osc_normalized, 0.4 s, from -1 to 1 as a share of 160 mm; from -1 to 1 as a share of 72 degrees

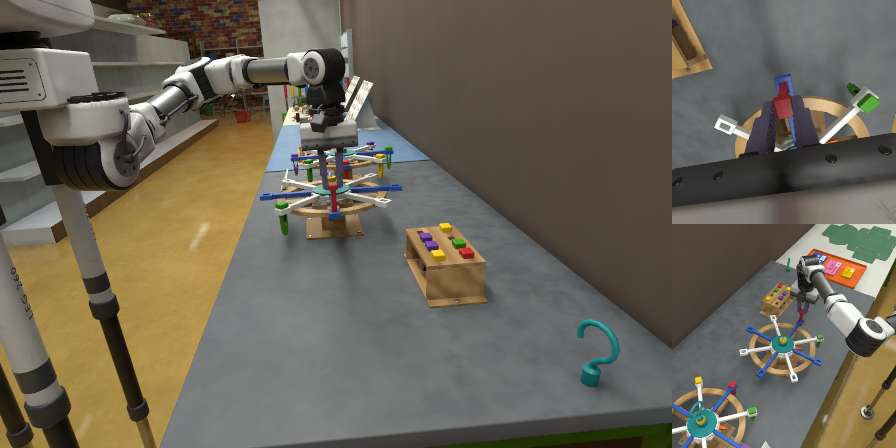R 655 41 167, 1 0 -100, -99 15 -1, 19. Base. Camera 497 -791 402, 18 92 -36, 98 -21 -6

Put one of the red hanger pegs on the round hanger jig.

[-0.001, -0.001, -0.061, 0.000, 0.000, 0.000, 1.00, 0.000, 0.000, 0.000]
